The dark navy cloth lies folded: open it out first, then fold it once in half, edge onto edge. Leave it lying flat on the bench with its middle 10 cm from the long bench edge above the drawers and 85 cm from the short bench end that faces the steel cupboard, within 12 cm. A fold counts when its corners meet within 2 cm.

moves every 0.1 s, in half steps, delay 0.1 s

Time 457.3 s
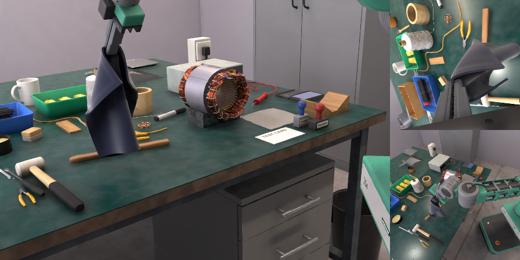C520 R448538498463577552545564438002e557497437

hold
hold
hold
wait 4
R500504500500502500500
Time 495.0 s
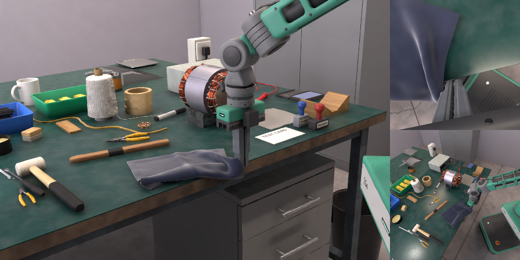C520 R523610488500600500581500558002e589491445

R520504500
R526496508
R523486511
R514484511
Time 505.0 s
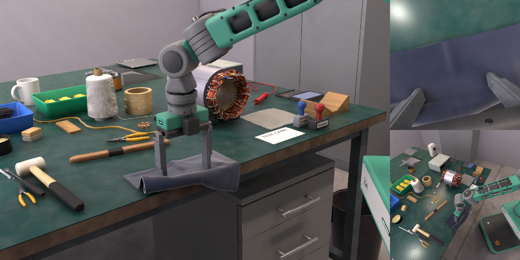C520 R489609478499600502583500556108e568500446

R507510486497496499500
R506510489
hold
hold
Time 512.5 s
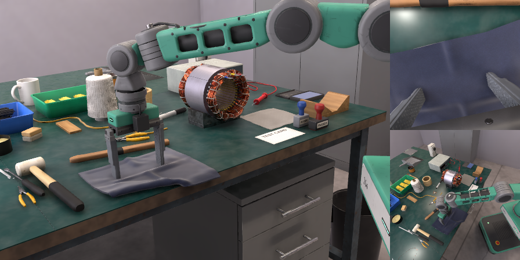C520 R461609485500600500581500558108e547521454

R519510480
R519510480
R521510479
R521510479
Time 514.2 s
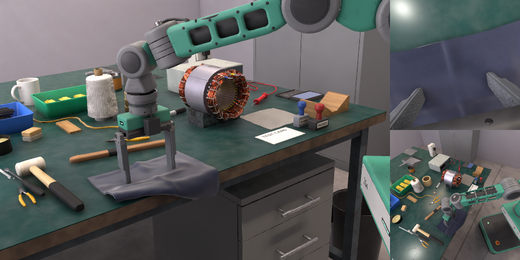C520 R468608478501600500581499558109e552514450

R491484515
R488490521
R485490525
R483496525
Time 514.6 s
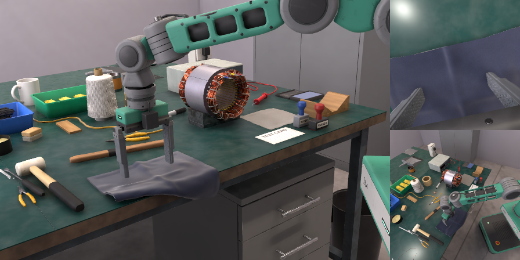C520 R466605482501600500581500558109e550515452

R482502524
R485510520
R487512515
R490510511
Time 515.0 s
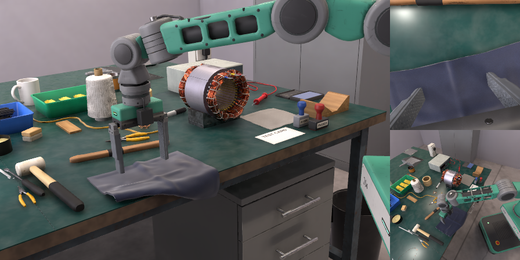C520 R463606486501600500581499558109e548519454

R493506508
hold
hold
R500500500
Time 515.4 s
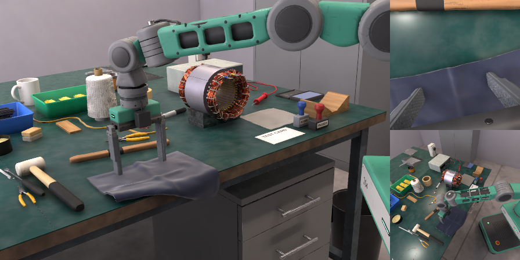C520 R462607488501600500581500558109e546522455

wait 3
R501502502
R501504502
R503506501
R503506501
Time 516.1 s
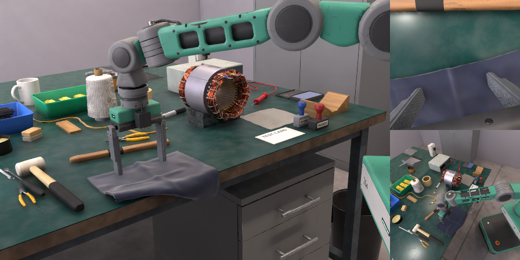C520 R462608488501600500581500558109e546522455

R501506502
R501508502
R503508501
R503508501501500502500
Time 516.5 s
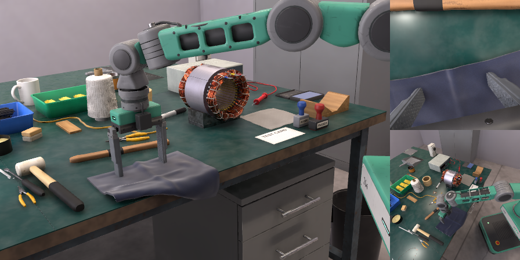C520 R462609488501600500581500558109e546522455

R503510501
R500500500
R500500500499500498500
hold
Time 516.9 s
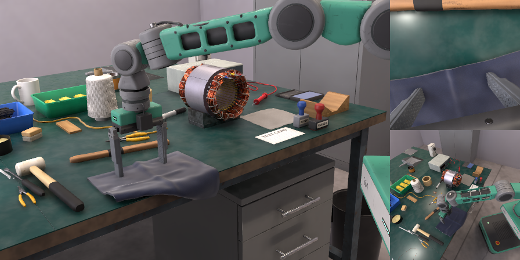C520 R462609488500600500581500558109e547521455

hold
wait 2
R503502501
R503504501
R500506500
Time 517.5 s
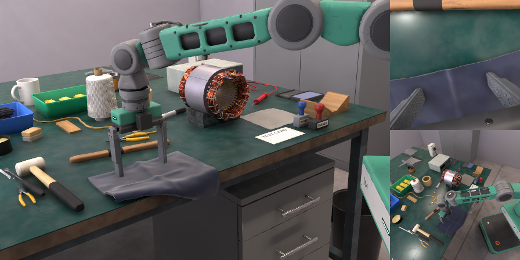C520 R462609488500600500581500558109e547522455

R496506502
R495506504
R491508509
R486508513
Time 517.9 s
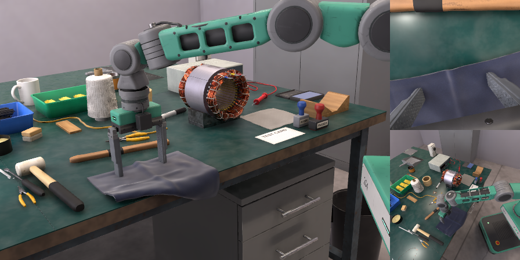C520 R461609489500600500581500558109e546523456

R483508517
R483508517
R483508515
R481508516
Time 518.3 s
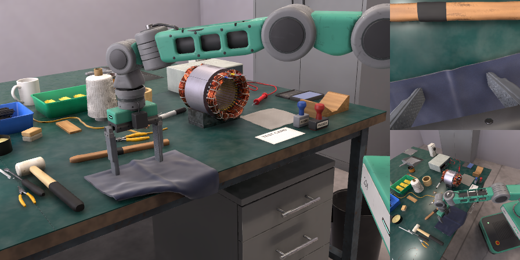C520 R459609491500600499581500558109e544527457

R481508516
R482508517
R483508517
R484508514
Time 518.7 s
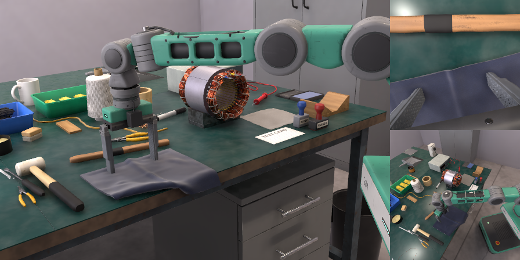C520 R456609494500600499581500558109e541534459

R485508511
R489510510
hold
hold
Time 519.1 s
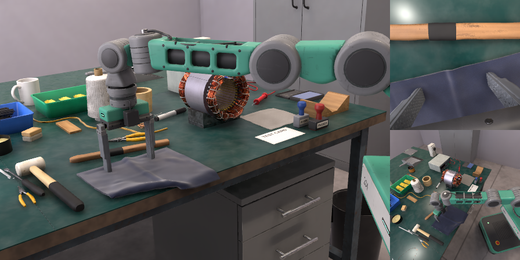C520 R454609496500600500581500558109e539542461

hold
R499508503
R502508504503500501500
R509508505
R516508506
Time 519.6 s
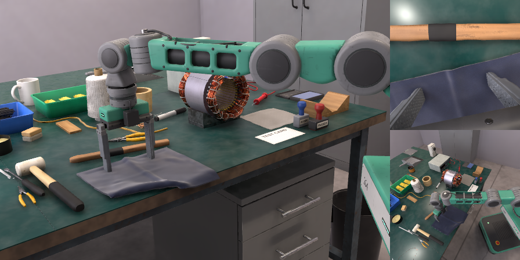C520 R454609496500600500581500558109e539541460

R521508508
R526508508
R529510506
R531510505
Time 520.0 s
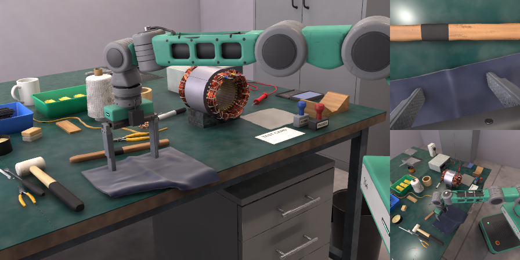C520 R457609497499600501581500558109e542534460

R531510505
R531510505
R531510505
R533510505
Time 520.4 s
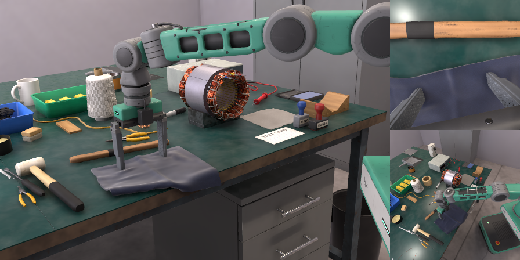C520 R462609499499600501581500558109e546527460

R533510505
R532510503
R530510504
R532510503
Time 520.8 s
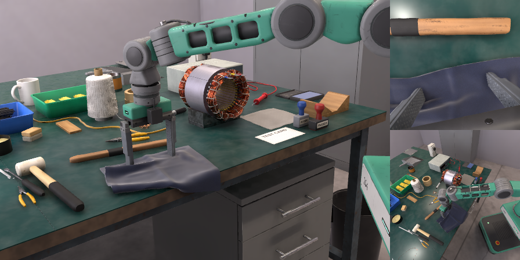C520 R467609500499600501581500558109e550521459

R532510503
R532510503
R532510503
R532510503
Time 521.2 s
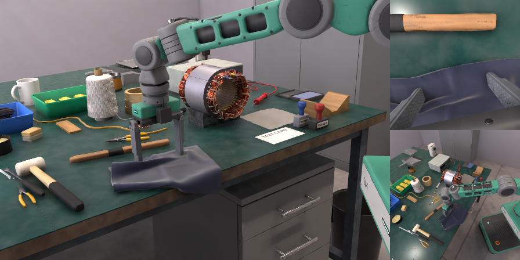C520 R473609500499600501581500558109e553517459

R532510503
R531510501
R533510500
R533510500
